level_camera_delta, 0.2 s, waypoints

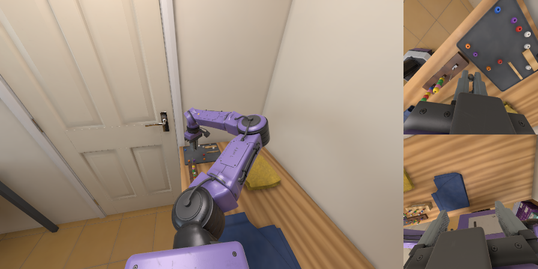R 299 139 -11, 0 100 0, 10 0 -99, 94. L -46 505 626, 0 100 1, 68 -1 73, 12. Base. Head 84 33. Camera 636, 0 55 84, 100 0 0

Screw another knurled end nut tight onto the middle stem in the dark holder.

R500500500500500500500 L500495451498475500495 B500500500
